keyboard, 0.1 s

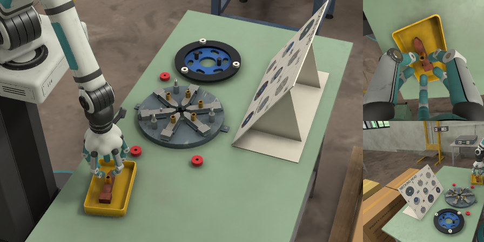R -228 1217 1133, 0 100 0, 14 0 -99, 40, tips 0 -28 147, 26 -8 147, 16 22 147, -16 23 146, -27 -9 147. Base. Camera 2108, -1 68 73, 100 2 0

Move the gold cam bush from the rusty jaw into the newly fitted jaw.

> a1 f7 x1 thumb 0 1 0 index -1 0 0 middle -1 -1 1 ring 1 0 0
